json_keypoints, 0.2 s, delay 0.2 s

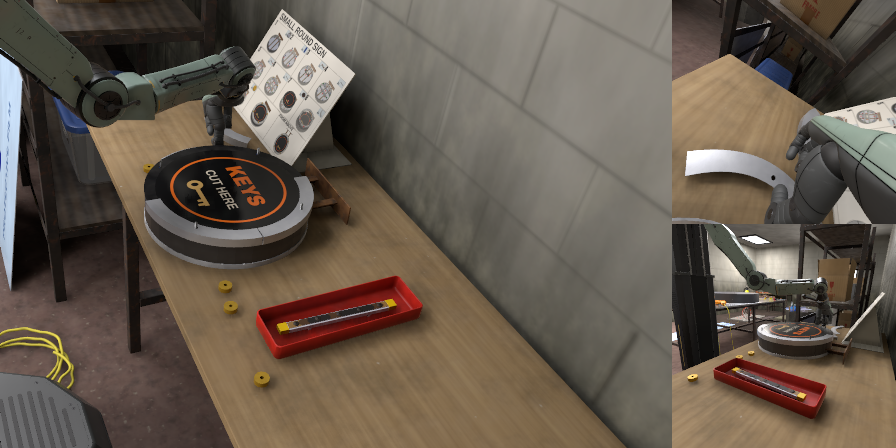R 648 273 44, -3 -12 -99, 20 97 -12, 26, tips 22 25 129, 22 88 131, 8 52 89, -14 48 79. Base. Camera 76 -1087 908, 48 65 -59, 86 -49 16
{"arm": {"points": [651.3, 286.6, 163.3, 643.1, 250.3, 46.9, 652.4, 295.2, 41.4], "thumb": [21.7, 24.7, 128.6], "index": [22.0, 87.9, 130.5], "middle": [8.2, 52.0, 89.4], "ring": [-13.5, 48.5, 79.3]}, "base": [0.0, 0.0, 0.000]}

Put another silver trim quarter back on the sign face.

{"arm": {"points": [651.7, 286.4, 161.6, 643.5, 249.9, 45.3, 652.8, 295.0, 39.7], "thumb": [21.7, 24.8, 128.6], "index": [22.3, 87.5, 130.5], "middle": [8.2, 52.0, 89.5], "ring": [-13.6, 48.4, 79.4]}}
